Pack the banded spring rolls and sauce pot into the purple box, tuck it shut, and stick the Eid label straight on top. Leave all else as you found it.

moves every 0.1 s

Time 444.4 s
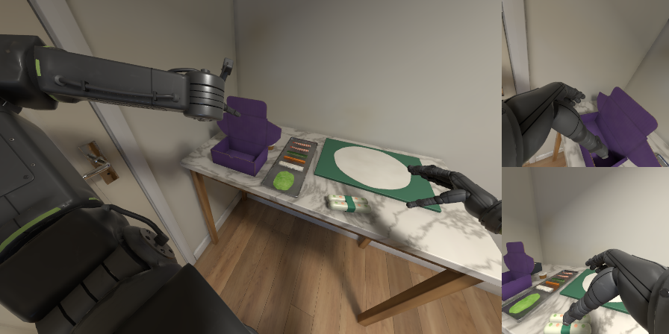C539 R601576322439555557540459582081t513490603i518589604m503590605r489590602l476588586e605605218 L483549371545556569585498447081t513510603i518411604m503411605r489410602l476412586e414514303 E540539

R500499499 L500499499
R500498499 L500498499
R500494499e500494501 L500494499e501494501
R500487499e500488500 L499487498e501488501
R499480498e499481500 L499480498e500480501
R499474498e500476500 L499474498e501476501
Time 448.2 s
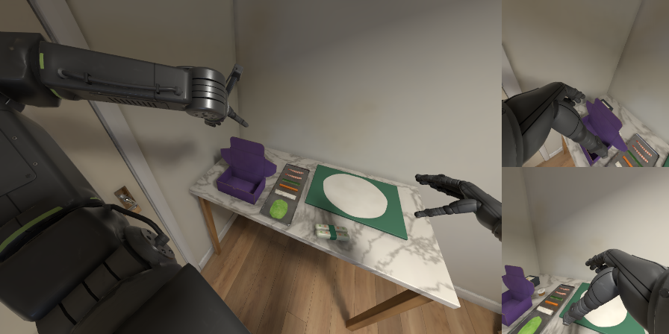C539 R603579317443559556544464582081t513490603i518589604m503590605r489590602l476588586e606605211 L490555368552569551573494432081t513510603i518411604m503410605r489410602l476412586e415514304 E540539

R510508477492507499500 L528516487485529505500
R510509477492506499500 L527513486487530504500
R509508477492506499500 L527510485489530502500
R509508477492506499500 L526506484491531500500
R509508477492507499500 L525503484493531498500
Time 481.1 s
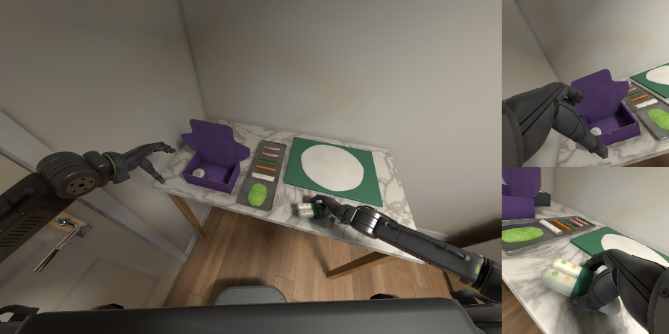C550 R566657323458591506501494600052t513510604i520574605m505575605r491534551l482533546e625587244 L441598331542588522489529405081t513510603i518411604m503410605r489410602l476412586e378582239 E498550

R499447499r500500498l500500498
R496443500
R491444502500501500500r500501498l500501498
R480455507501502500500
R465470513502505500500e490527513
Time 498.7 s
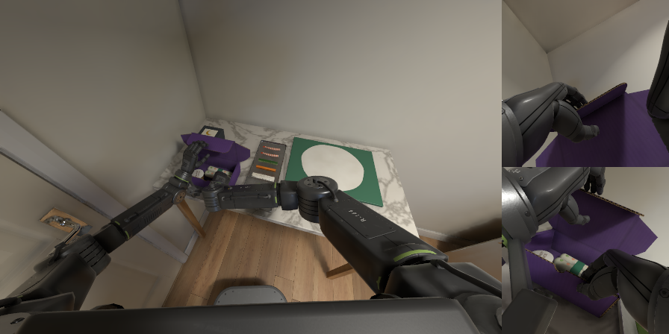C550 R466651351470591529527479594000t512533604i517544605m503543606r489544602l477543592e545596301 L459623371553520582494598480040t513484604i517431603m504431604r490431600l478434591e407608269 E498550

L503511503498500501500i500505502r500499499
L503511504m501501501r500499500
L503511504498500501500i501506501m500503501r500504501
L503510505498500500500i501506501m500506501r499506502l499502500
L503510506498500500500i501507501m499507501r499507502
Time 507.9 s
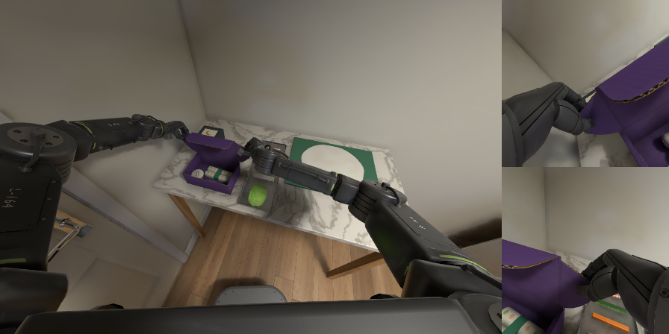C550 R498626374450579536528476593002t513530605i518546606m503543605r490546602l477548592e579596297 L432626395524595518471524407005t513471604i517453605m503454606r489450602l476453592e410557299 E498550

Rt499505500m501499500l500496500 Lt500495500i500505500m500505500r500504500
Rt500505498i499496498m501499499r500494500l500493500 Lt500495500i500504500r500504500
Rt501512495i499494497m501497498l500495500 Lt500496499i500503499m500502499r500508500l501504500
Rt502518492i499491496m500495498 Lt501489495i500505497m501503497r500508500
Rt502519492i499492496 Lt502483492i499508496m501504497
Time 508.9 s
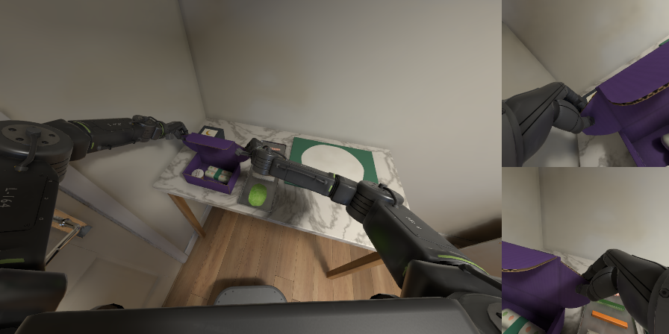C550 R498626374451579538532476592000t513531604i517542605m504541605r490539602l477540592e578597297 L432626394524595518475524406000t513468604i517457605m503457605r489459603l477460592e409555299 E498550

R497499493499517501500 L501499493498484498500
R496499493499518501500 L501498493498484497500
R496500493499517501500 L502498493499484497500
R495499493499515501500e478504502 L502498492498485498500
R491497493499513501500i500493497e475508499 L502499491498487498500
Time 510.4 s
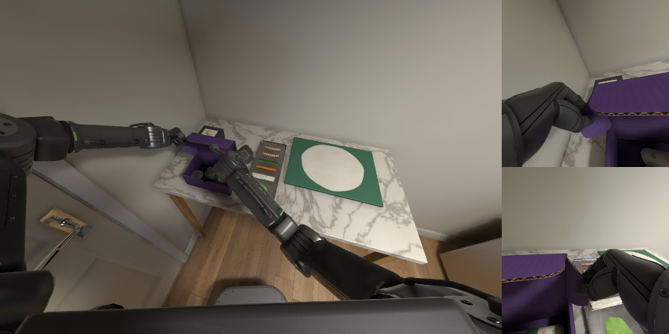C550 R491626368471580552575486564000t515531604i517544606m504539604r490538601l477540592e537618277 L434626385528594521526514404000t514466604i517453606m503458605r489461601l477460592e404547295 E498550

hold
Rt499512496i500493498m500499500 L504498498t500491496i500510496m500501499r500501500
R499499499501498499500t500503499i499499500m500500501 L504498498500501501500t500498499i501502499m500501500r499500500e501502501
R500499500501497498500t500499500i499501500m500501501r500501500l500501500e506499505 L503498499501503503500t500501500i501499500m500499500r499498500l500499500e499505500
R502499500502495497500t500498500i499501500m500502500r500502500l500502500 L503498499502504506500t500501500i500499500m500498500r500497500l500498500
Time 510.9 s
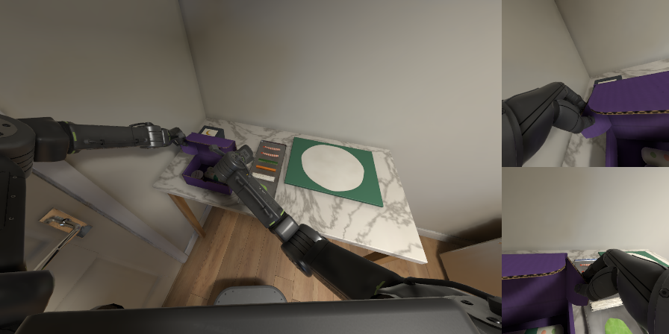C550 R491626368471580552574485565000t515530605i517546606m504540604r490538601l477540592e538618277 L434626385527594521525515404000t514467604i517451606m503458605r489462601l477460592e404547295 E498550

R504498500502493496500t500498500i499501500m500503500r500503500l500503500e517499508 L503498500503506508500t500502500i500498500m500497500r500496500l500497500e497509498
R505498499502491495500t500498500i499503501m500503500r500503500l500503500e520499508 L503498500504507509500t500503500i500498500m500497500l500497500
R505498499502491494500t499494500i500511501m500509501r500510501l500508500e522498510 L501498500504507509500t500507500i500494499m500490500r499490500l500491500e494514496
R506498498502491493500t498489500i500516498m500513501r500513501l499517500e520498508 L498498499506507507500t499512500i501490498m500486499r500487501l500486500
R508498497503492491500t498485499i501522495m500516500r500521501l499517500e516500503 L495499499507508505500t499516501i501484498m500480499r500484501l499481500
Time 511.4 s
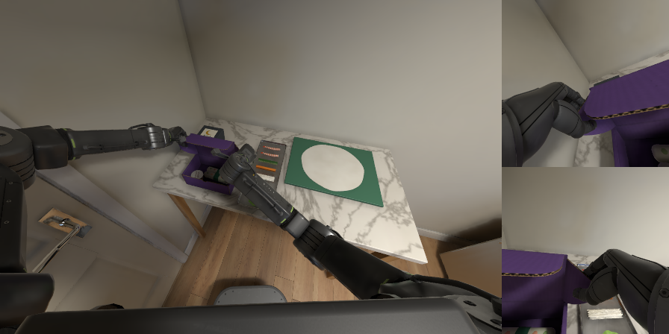C550 R493626368471581551565477573015t514523605i516553608m504549605r490548602l477550592e546618280 L434626386517595524513522403016t514474604i517444606m503447605r489451602l478450592e401552293 E498550

R510499496503493489500t499488499i501519496m500515500r500515500l499514500 L491499499509509503500t499513500i501486498r499484501l499486501
R510499495504493488500t499494499i501508499m500511500r500510500l500511500 L490499500511510502500i500494500m501493500r501487500l500489500
R511499495504493487500t500499500r500506500 L489500500511510501500t500503500i500500501r501493500l500494499
R511499495504493487500i500496501 L489500501511510501500
R511500496504493487500i500498501 L489500501511509500500
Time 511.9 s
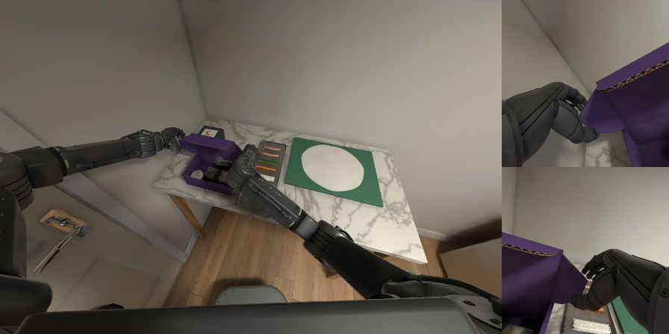C550 R498626366482583553549461578040t513513604i517566605m504565605r490566602l477568592e553619280 L429626387519591537497538408041t513487604i517433605m504434605r490434602l477433591e395560288 E498550

R511501497505494487500 L490500502512509500500i500501500l500499500
R511501498505495487500 L491501504512509500500
R511501500506496488500 L491501505512509500500
R511501501506496488500 L492502506511508499500
R511502503505496489500 L493502507510507499500
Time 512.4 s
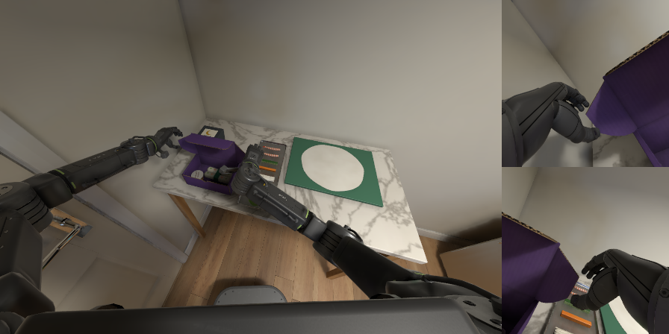C550 R503626366494581559534446577040t513513604i517566605m504565605r490566602l477568592e559619280 L425626390525584549485553417040t513487605i517434605m504434605r490434602l477432591e393575282 E498550

R509502507504497490500 L497502510508506499500
R508502511503499492500 L500502512507505499500
R506502513502500493500e500493510 L504502514505504499500
R504501513502500494500e497493511 L506503512504503499500
R499501510502499496500e495494509 L509501507503503499500
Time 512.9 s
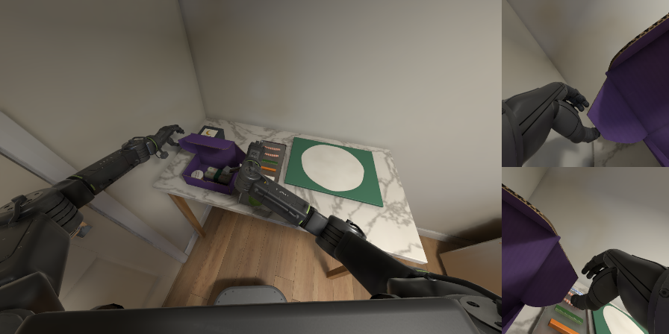C550 R505627372503579562526440575040t513513604i517566605m504565605r490566602l477568592e561616283 L425628396530579554480560423040t513487605i517434605m504434605r490434602l477432591e399584284 E498550

R493500507501498497500e493495507 L512500500502504499500
R486499501501496499500 L514498493502506500500
R482498496500494499500 L516498487501507500500
R480498493500493500500 L516498483500507500500
R480498493500493501500 L517498482500506499500
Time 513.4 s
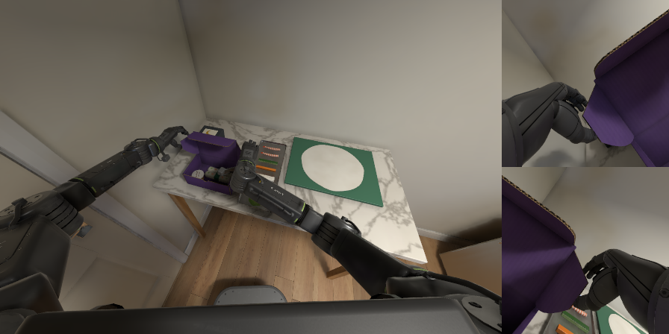C550 R498627372500578563519439577040t511513604i517566605m504565605r490566602l477568592e558615285 L431627392535578552473562426040t511487604i517434605m504434605r490434602l477432591e399585283 E498550

R479498494501497502500 L517498483500503499500
R480498495502501504500 L517498484499498497500t503500500
R484499496503505508500 L515498487498493494500
R487499497504508512500t503500500 L512498489498490490500
R491499497506510515500t503500501 L509499492498488488500t503500500
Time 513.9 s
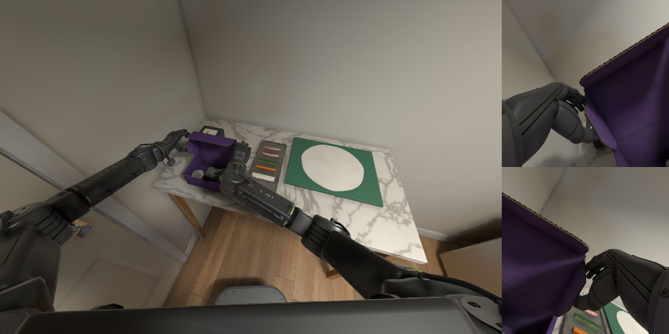C550 R490627370495575566528438573040t511513604i517566605m504565605r490566602l477568592e551616284 L437627386538576553484562423041t512487604i517434605m504434605r490434602l477432591e396587278 E498550

R494499497507510514500e484501497 L507499494498489487500
R496499497506508511500t503501501e490498500 L505499495499491489500
R498499498504505508500t503501500e494496503 L504499496500494492500t503500500
Rt504501500
R501499499501501502500 L502499498500499498500t504500501
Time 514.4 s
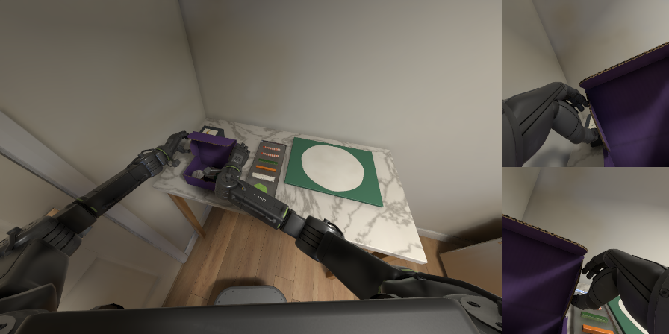C550 R488627370491570571543438566040t512513605i517566605m504565605r490566602l477568592e547616283 L439627385542571556500562421040t512487604i517434605m504434605r490434602l477432591e397594273 E498550

L501499499
hold
hold
Rt503496499i500503500m500504500r500504500l500504500 Lt502504500i500496500m500496501r500496500l500497500
R502498500499500501500t503490499i500509500m500510500r500509500l500509499 L502498500499501500500t502511499i500491500m500491500r500490500l500494500
R503497501497499501500t503485499i500511500m500512500r500511500l500510498 L503497502497502500500t502515499i500489500m500489500r500488500l500492500
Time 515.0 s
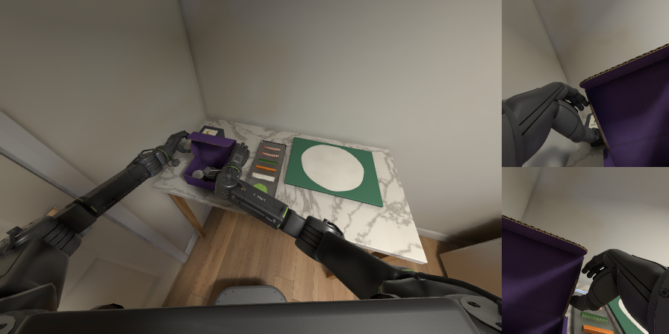C550 R489627370491570571544439566047t513510604i518569605m503569605r490570602l477572592e547616283 L439627385542572556500561421048t513490605i517430605m504430605r490430602l477429592e397594274 E498550

R503496503496498501500t503486499 L503496503496504499500t502515499
R503497503495497501500t503489499m500504500 L502496503495504499500t502511499
R503496504495497501500 L502496503495505500500l500497499
R503495503495496500500t502496500 L503495504496506501500
R502495504495494499500t502499500 L503494504497508502500t502501500
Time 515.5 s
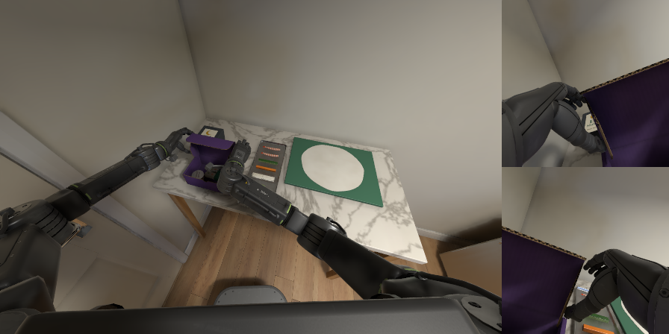C550 R489626372487575565541444572070t514495603i518577605m503578605r490578602l477579590e549615284 L440626387546575548494556417070t513505604i517423605m504423605r490422602l477421590e396585279 E498550

R501494504496491497500t501501501 L504494503498510504500t502499500
R500494504496489496500t501502501 L504494502499512506500t502497500
R499494504497487495500t501503501 L505494501500513507500t502496500
R498495503498485494500t502504500 L506494500502514507500t501496501m500501500r500502500l500502501
R497495501501485493500t502505500 L506495498504515506500t500496501i500501500r500506500l500506502
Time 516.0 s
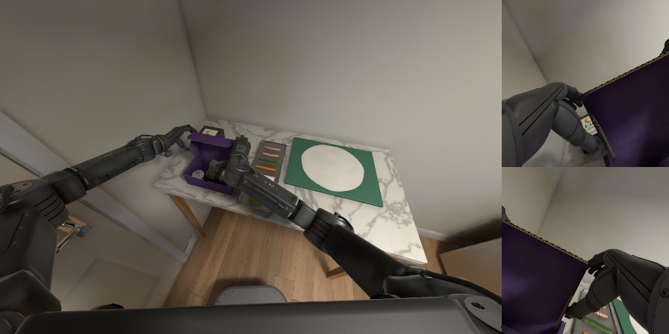C550 R489624374482579558524446581068t513497604i518577605m503578605r490578602l477579590e554613287 L441624388548579539475554420068t513503604i517422605m504423605r490422602l477421590e398577285 E498550

R497497500503486493500t502505500 L506497497506514505500t500496501i500502500r500507500
R497500498506489494500t501503500 L505499495508511502500
R497502496509493496500t500503501e509500500 L503502494510507499500
R497504492511496498500 L501504491511503496500
R497505490512498499500t501503501 L499505489511501494500
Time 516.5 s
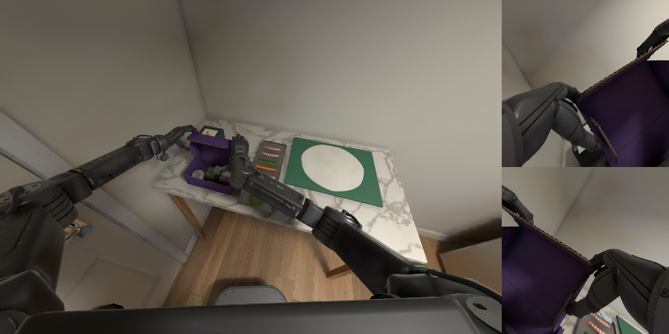C550 R487624373480575563507437577065t512500604i517578605m503578605r490578602l477579590e559613288 L442624387552575540462563432065t512501604i517423605m504423605r490429602l477427592e399581285 E498550

R498506488512499499500 L498506487511501494500
R497506486512499499500 L497506485511501494500
R497506485511499499500 L497506484510501494500
R496506484511499500500 L497506484510501494500
R496507484511499500500 L497507484509501495500t501499500
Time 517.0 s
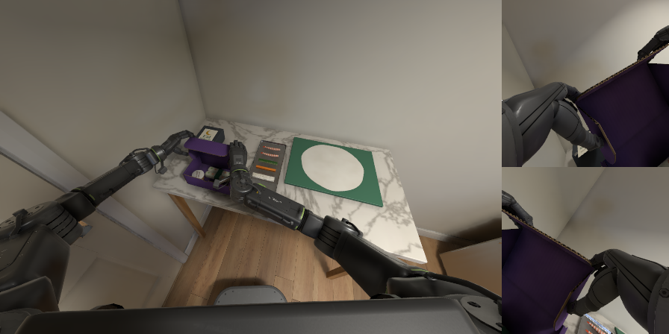C550 R485626368480563575504424565064t512502605i518578605m503578605r490578602l477579590e560617283 L441626381559563550467576444064t511500604i517422605m504423605r490429602l477427592e398590279 E498550

R496507484511499500500t502501500 L497508484509501495500
R496508484511499500500i500498500 L497508484509501495500
R496509484511499500500 L497509484509501494500
R496509486510499500500 L497510485509501494500
R497509486510499500500t503499500i500497501 L498510486509501494500
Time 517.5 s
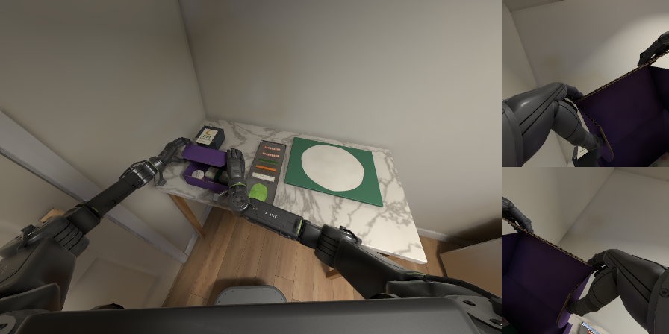C550 R483629362479550584502415552063t512502605i518579605m503578605r490578602l477579590e559620279 L439629375565550557473585456064t511499604i517422605m504423605r490429602l477427592e400597274 E498550

R497510488509499500500 L498510487508501495500
R497509488509498500500 L498510488507501495500
R498507491507499500500t503499499 L499508490506501496500
R499505493505499500500 L500506493504500497500
hold
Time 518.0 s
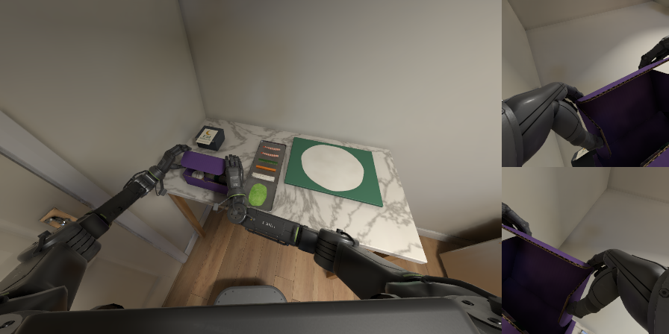C550 R481632358478540589501409541064t513501604i518578606m503578605r490578602l477579590e558621277 L438632371569539561478591465064t511499604i517422605m504423605r490429602l477427592e403602273 E498550

Rt503501500 L501501497
R501500499 L501499498500500500500
hold
hold
R501499499500499500500t502501501 L499498499499499501500
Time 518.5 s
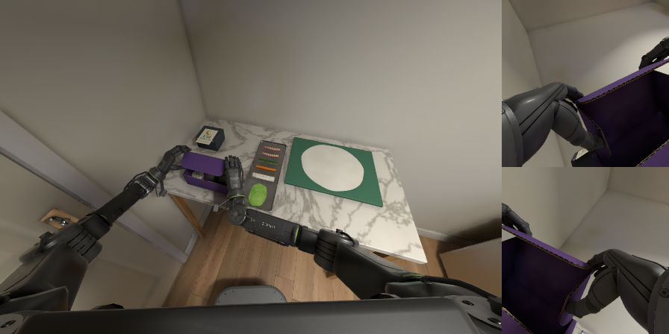C550 R481633357477539589501409541064t513501604i518578606m503578605r490578602l477579590e558621277 L438633370569539561479592466064t511499604i517422605m504423605r490429602l477427592e403602273 E498550

R502500499500498500500 L497496499498496502500
R503500499500496500500t501501501 L493492500496493503500
R504500500500495500500t501500500 L490489500494490504500t502498500i500502500m500501500r500501500l500501500
R504500500500494500500t501500500i499497500 L489486500492489505500
R504500500500494501500 L489483499490489506500i500501500m500502500l500501500
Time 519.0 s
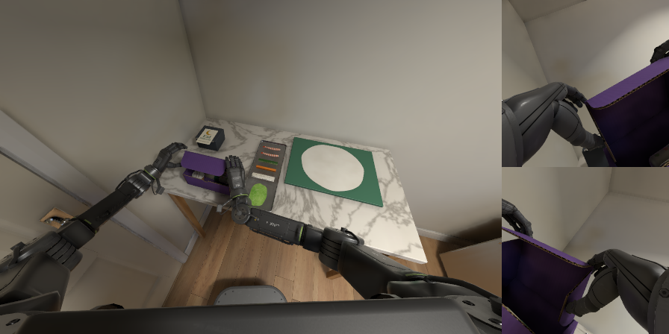C550 R482633358471540587498409541064t514501605i518578605m503578605r490578602l477579590e561620278 L434630371558548566478587455061t512498604i517424605m504424605r490429602l477428592e397600267 E498550

R504500500500495501500 L491481497487492507500t501498500i500502500r500502500l500502500
Rt500499500 L495486497489496505500m500502500
L498492497t500498500m500501500r500501500l500500499
Rt499500500 Lt500494500i500506500m500505500r500501500l500501500
Lt500494500l500501500
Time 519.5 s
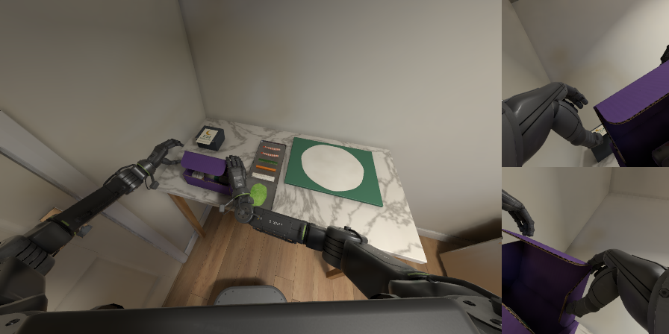C550 R482633358468540586497409541064t513501604i517577605m503578605r490578602l477579590e564620278 L431626371552558562477580445053t513494604i517429605m504428605r490431602l477430592e390593263 E498550

R501499499 Lt500494500i500505500m500505500
L501498499499500500500t500498500i500501500m499500500
R502500499 L500495498496499501500t500499500i500501500m500501500
L499490497492499503500t500499500
R502500499501499500500i500498500 L499484495487500504500m500501500
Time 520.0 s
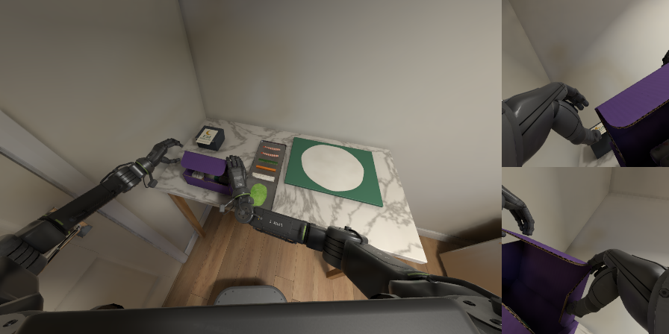C550 R482633358468540586497409541064t512501604i517577605m503578605r490578602l477579590e564620278 L431624370550563559475576440046t513490604i517432605m504431605r490432602l477430592e389591263 E498550

L499480494482501505500
L502479493479501504500m500501500
L506481494479501504500
L512483494479501503500m500501500
Rt501501500 L519487494480500502500
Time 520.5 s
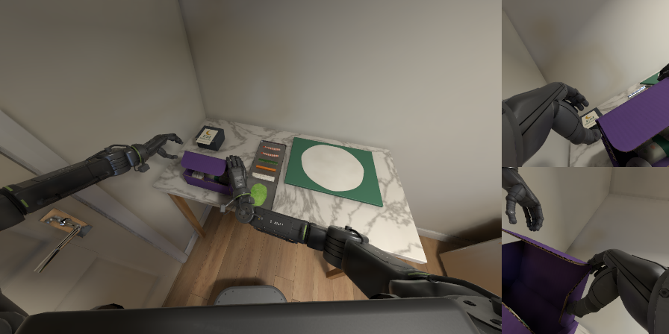C550 R483633358467539586496408540064t512501604i518577605m503578605r490578602l477579590e564619279 L433617368547579538471555422045t513490604i517432605m504432605r490432602l477430592e383570268 E498550

L529492493482498503500
L538498490485496505500
L544505487489494507500
L542509485493494507500
L533511486497495506500
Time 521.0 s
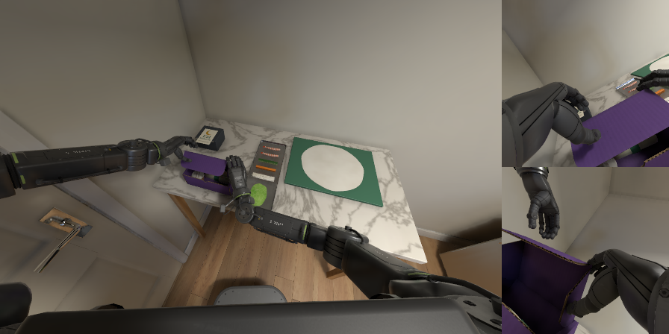C550 R482633358467539586496408540064t513501604i518577605m503578605r490578602l477579590e564619278 L449618362539589524474535410045t513490604i517432605m503432605r490432602l477430592e387552278 E498550

L522508489499498505500
Ri500498501 L512505493500499503500
L505501497
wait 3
Rt501501501
hold
L501500500
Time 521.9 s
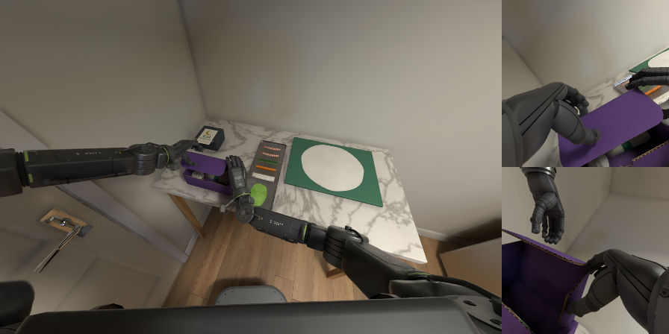C550 R482633358467539586496408540065t512501605i518578606m503578605r490578602l477579590e564619279 L453620360535590524474534410045t513490604i517432605m503432605r490432602l477430592e389551280 E498550

Ri500496500
hold
Rt501501500 L501499499
hold
Rt501499499i500500501m500502500r500502500l500501500
L501500500
Ri500500501r500502500l500502499 L501502501500501500500
Rt501499500i500499500 L501506503
